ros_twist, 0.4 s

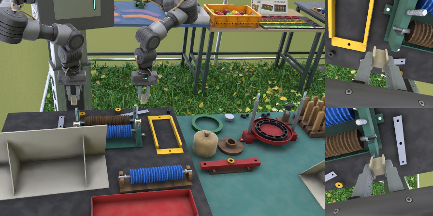R 382 -111 173, 0 0 -100, -31 -95 0, 24. L 469 186 160, 0 0 -100, -30 -95 0, 24. Base. Camera 1657 -413 957, -72 43 -54, 47 88 7

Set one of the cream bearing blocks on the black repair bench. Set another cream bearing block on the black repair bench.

right_twist: {linear: {x: -0.099, y: 0.006, z: -0.115}, angular: {x: 0.00, y: 0.00, z: 0.00}}
right_gripper: {position: 0.000}
left_twist: {linear: {x: -0.096, y: 0.154, z: -0.096}, angular: {x: 0.00, y: 0.00, z: 0.00}}
left_gripper: {position: 0.000}
cmd_vel: {linear: {x: 0.000, y: 0.000}, angular: {z: 0.000}}
